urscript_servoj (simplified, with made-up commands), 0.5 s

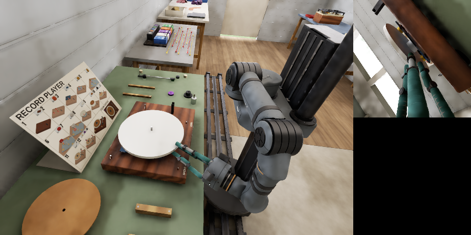R joints -41 -57 86 92 -88 113 -129, 385 282 102, 86 -51 2, 2 -1 -100, 31. Torso joints 743. Base. Camera 370 729 651, 5 -75 -66, -99 -12 6
servoj([-0.7160, -1.0000, 1.4935, 1.6109, -1.5388, 1.9713, -2.2488])
rq_move(193)
set_torso([0.743])
set_base([0.000, 0.000, 0.0000])

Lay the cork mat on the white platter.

servoj([-0.7878, -0.9003, 1.5099, 1.5123, -1.5611, 2.0504, -2.3535])
